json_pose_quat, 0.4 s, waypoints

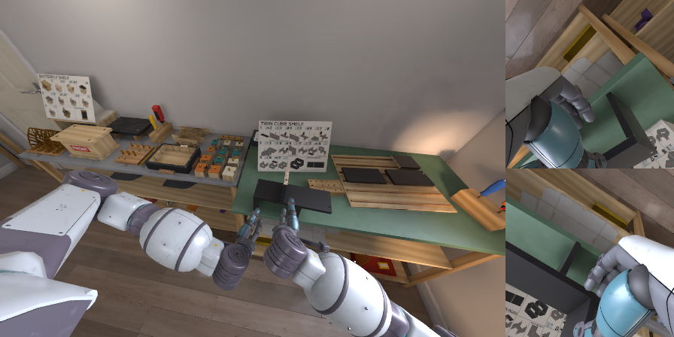R 501 -66 185, 100 -4 -6, -6 3 -100, 50, tips 21 23 153, 30 93 154, 6 93 154. L 474 58 126, 97 -25 1, 0 3 100, 50, tips 21 -23 154, 30 -93 154, 6 -94 154. Base. Camera 129 14 755, 70 12 -71, 17 -99 0
{"right": {"position": [0.501, -0.066, 0.185], "rotation": [0.482, -0.497, 0.531, -0.489], "gripper": 0.050, "thumb": [0.021, 0.023, 0.153], "index": [0.030, 0.093, 0.154], "middle": [0.006, 0.093, 0.154]}, "left": {"position": [0.474, 0.058, 0.126], "rotation": [0.567, 0.552, 0.438, 0.427], "gripper": 0.050, "thumb": [0.021, -0.023, 0.154], "index": [0.030, -0.093, 0.154], "middle": [0.006, -0.094, 0.154]}, "base": [0.000, 0.000, 0.000]}

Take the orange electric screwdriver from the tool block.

{"right": {"position": [0.502, -0.066, 0.222], "rotation": [0.481, -0.494, 0.531, -0.491], "middle": [0.006, 0.094, 0.154]}, "left": {"thumb": [0.022, -0.023, 0.153], "index": [0.030, -0.092, 0.154]}}
